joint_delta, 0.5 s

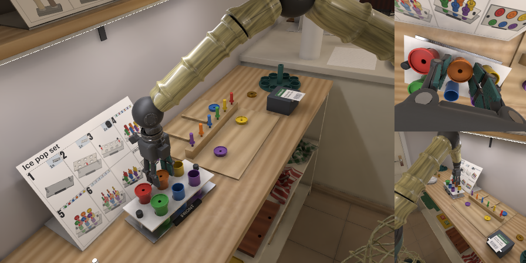R joints 122 -7 28 72 -25 -55 60, 868 90 965, 1 0 -100, -40 -92 0, 50. Torso joints 647. Base. Camera 493 711 1616, 29 -76 -58, -95 -30 -8

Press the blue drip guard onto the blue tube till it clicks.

R504501501502501498499511 B500500500
